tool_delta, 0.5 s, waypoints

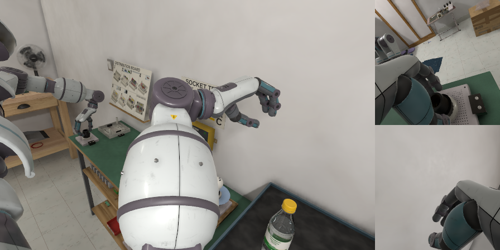R 196 209 490, 72 65 25, 62 -76 21, 25, tips 22 35 153, 30 80 155, 6 81 155. L -664 704 1249, 0 100 1, 45 -1 89, 53, tips 24 -20 153, 34 -94 154, 9 -93 155. Base. Camera 772, 2 45 89, 100 -4 0

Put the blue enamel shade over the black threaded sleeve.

R500500499500500500499t500500499i500500500m500500500 L500500489500500487508t498503500i499496501m500495500 B500500500
